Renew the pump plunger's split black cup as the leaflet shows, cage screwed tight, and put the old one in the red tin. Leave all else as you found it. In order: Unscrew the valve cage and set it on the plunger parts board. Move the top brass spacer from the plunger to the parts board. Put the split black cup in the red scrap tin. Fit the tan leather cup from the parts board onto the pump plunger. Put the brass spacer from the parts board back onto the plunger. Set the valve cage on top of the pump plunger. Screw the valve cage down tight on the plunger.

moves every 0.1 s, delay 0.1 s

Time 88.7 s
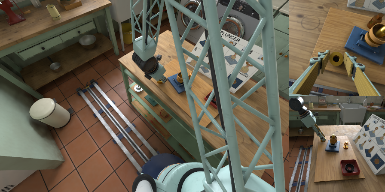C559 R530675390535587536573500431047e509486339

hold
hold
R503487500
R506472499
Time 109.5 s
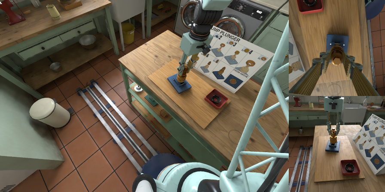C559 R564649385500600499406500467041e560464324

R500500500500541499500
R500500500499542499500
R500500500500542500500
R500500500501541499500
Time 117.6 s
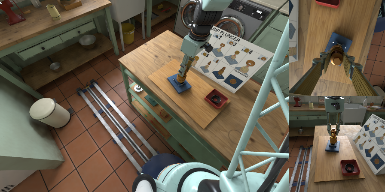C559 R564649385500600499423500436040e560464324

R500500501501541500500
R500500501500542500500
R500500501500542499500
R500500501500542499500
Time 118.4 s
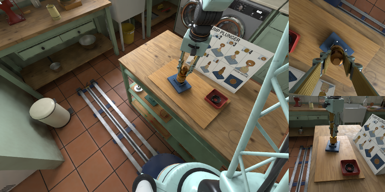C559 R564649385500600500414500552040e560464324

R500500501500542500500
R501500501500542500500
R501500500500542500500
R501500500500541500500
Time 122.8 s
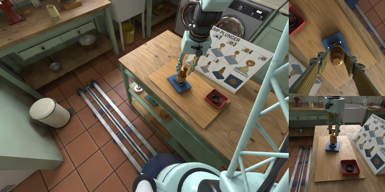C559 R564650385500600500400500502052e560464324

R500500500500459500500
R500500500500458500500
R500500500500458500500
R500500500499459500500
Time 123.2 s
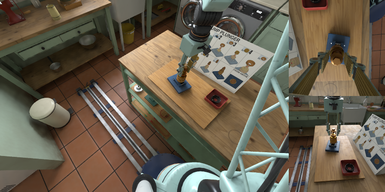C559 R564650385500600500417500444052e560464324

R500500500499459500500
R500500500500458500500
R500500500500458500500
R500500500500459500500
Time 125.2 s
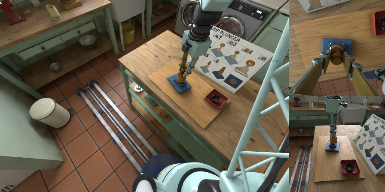C559 R564650385500600500531500405041e560464324

R500500500501541500500
R500500500501541500500
R500500500501542500500
R500500500501542500500
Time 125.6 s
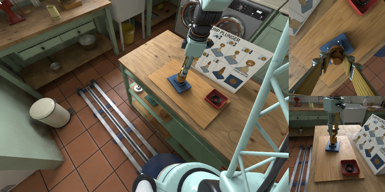C559 R564650385500600500471500404041e560464324

R500500500501542500500
R500500500501542499500
R500500500500541499500
R500500500500541499500
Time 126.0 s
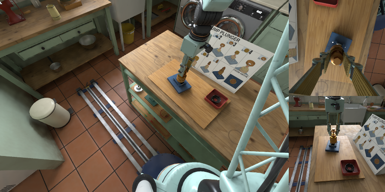C559 R564650385500600500421500439041e560464324

R500500500501542499500
R500500500501542499500
R500500500501541499500
R500500500500541500500
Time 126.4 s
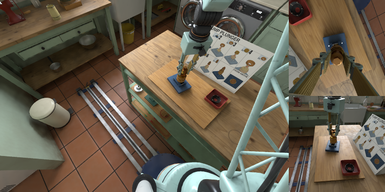C559 R564650385500600500400500496041e560464324

R500500500500542500500
R500500500500542500500
R500500500500542500500
R500500500500542500500
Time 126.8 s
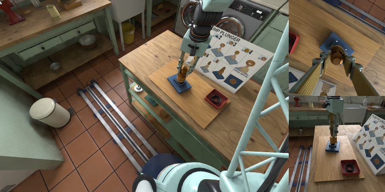C559 R564650385500600500416500554041e560464324

R500500500500541500500
R500500500500541500500
R500500500500542500500
R500500500500542500500
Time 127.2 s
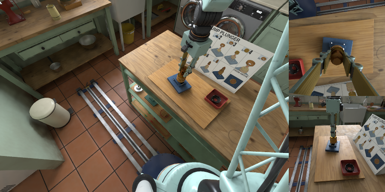C559 R564650385500600500462500593041e560464324

R500500500500541500500
R500500500500541500500
R500500500500542500500
R500500500500542500500
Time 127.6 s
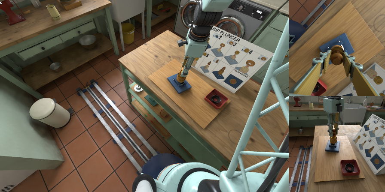C559 R564650385500600500523500597041e560464324

R500500500500542500500
R500500500500542500500
R500500500500542500500
R500500500500541500500
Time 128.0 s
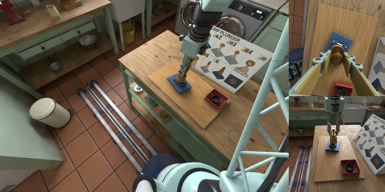C559 R564650385500600500575500566041e560464324

R500500500501540500500
R500500500501528500500
hold
hold
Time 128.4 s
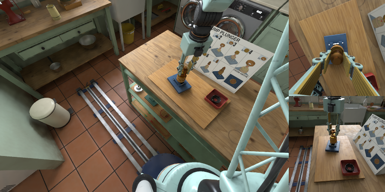C559 R564650385500600501598500518041e560464324

R500500500499500500500
hold
hold
R500500500500500500511
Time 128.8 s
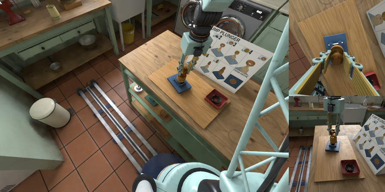C559 R564650385500600500599500516041e560464324

hold
hold
hold
R500500500501499500500
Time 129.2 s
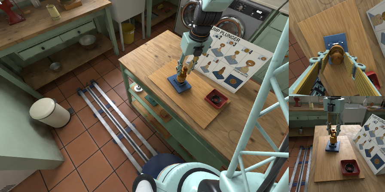C559 R564650385500600499599500516052e560464325

R500500500500486500500
R500500500500470500500
R500500501500461500500
R500500500500459500500
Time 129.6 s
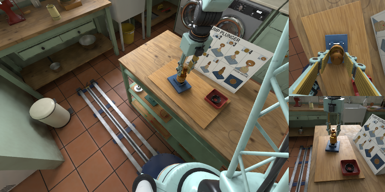C559 R564650385500600500593500536052e560464324

R500500500500459500500
R500500500500460500500
R500500500500460500500
R500500500500459500500
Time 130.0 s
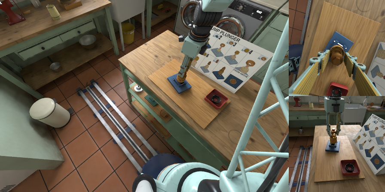C559 R564650385500600500556500583052e560464324

R500500500500459500500
R500500500500459500500
R500500500500460500500
R500500500499460500500
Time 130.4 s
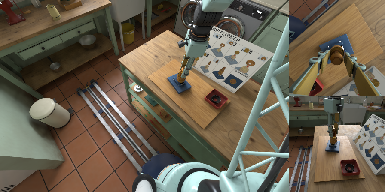C559 R564650385500600500499500600052e560464324

R500500500499459500500
R500500500500459500500
R500500500500460500500
R500500500500460500500
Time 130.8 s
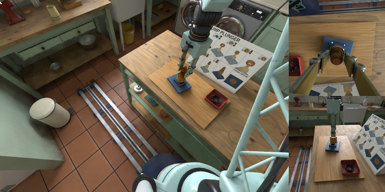C559 R564650385500600500442500582052e560464324

R500500500500459500500
R500500500500459500500
R500500500500459500500
R500501500500459500500
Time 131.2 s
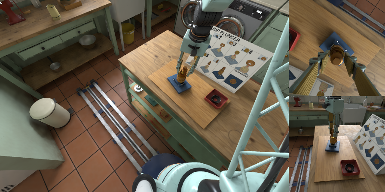C559 R564650385500600500406500535052e560464324

R500500500500459500500
R500499500500460500500
R500500500500460500500
R500500500500460500500
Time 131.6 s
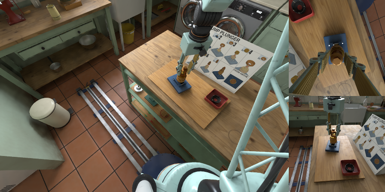C559 R564650385500600500403500475052e560464324

R500500500500459500500
R500500500500459500500
R500500500500459500500
R500500500500460500500
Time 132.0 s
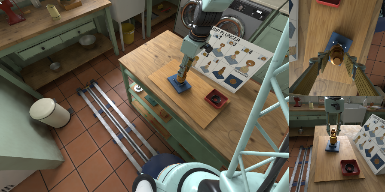C559 R564650385500600500434500425052e560464324

R500500500500460500500
R500500500500459500500
R500500500500459500500
R500500500500459500500
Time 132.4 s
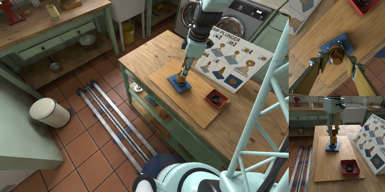C559 R564650385500600500489500401052e560464324

R500500500500460500500
R501500500500460500500
R500500500500459500500
R500500500500459500500
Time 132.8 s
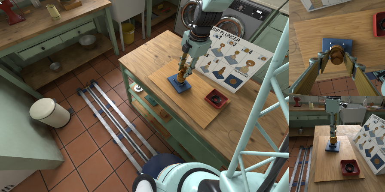C559 R564650385500600500547500412052e560464324

R500500500500467500500
R500500500500483500500
R500500500
hold
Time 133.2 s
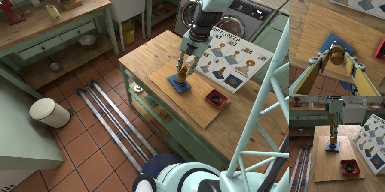C559 R564650385500600500581500442052e560464324

R500500500500501500476
hold
hold
hold
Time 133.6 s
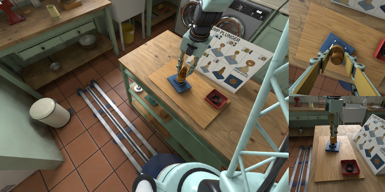C559 R564650385500600500581500441044e560464324

hold
hold
R500500500500507500500
R500500500500523500500
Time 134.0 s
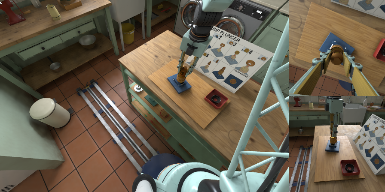C559 R564650385500600500581500441040e560464324

R500500500500537500500
R500500500500542500500
R500500500500541500500
R500500500500541500500
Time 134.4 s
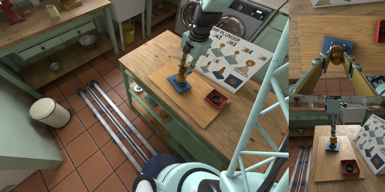C559 R564650385500600500547500412040e560464324

R500500500500542500500
R500500500500542500500
R500500500500541500500
R500500500500541500500
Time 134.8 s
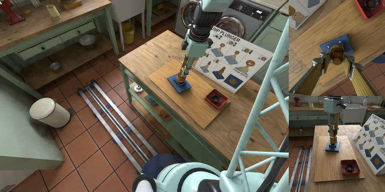C559 R564650385500600500495500400040e560464324

R500500500500542500500
R500500500500542500500
R500500500500541500500
R500500500500541500500
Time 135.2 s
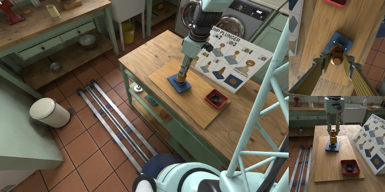C559 R564650385500600500432500426040e560464324

R500500500500542500500
R500500500500542500500
R500500500500541500500
R500500500500541500500
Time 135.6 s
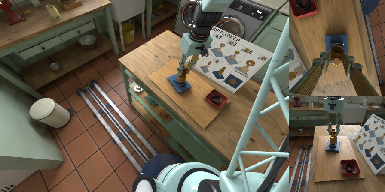C559 R564650385500600500402500479040e560464325

R500500500500542500500
R500500500500542500500
R500500500500541499500
R500500500500541499500
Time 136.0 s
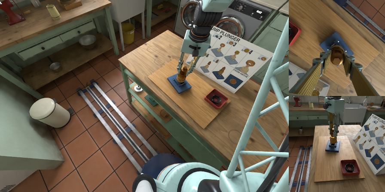C559 R564650385500600500408500539040e560464325

R500500500500541500500
R500500500500542500500
R500500500500542500500
R500500500500542500500
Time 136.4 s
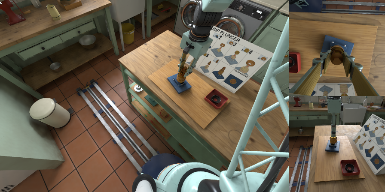C559 R564650385500600500447500585040e560464325

R500500500500541500500
R500500500500541500500
R500500500500541500500
R500500500500537500500
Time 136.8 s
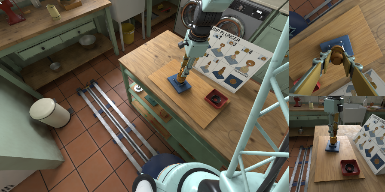C559 R564650385500600500498500600040e560464325

R500500500500531500500
R500500500500528500500
R500500500500528500500
R500500500500529500500
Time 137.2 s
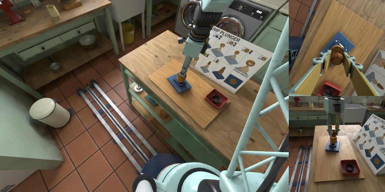C559 R564650385500600500551500586040e560464325

R500500500500529500500
R500500500501521499500
hold
hold
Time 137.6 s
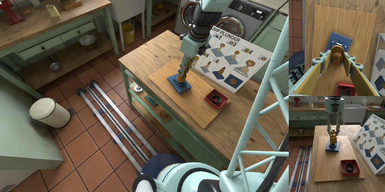C559 R564650385500600499578500563041e560465325

hold
R500500500499501500525
hold
hold
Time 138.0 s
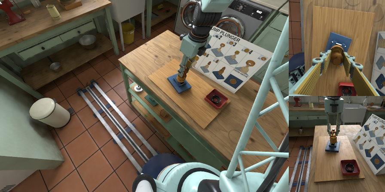C559 R564650385501600500579499562041e560464325

hold
hold
hold
R500496500500500500524
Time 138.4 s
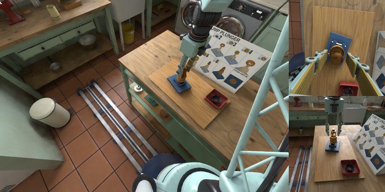C559 R564650385501600500579500561066e560465325

R500486500
R500476500
R500469500
R501468499501500503500
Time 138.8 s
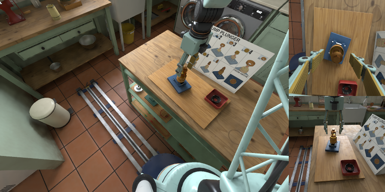C559 R564645385501600500579500561090e560462321

R504466497504500509500
R509466495507500515500
R514468493509500517500
R517472491509500517500
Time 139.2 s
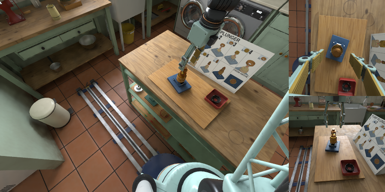C559 R565631384490599506579504561090e565454308

R520475489508500517500
R522476489508500517500
R522479489507500516500
R519484490507500514500
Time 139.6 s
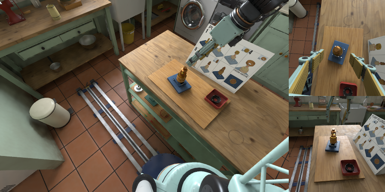C559 R573620380468593518577514563090e577448295

R512492495504500509500
R505497498
hold
hold
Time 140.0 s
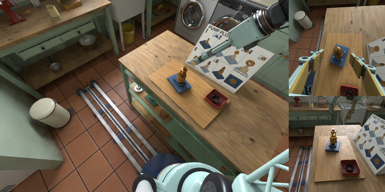C559 R579615377456587524574520564090e585448291

hold
hold
hold
hold
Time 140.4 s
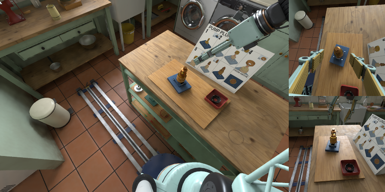C559 R579615377456587524574520564090e585448292

hold
hold
hold
hold
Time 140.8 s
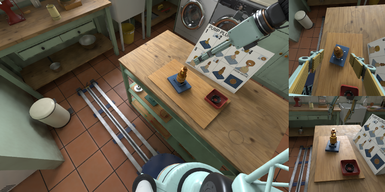C559 R579615377456587524574520564090e585448292

done
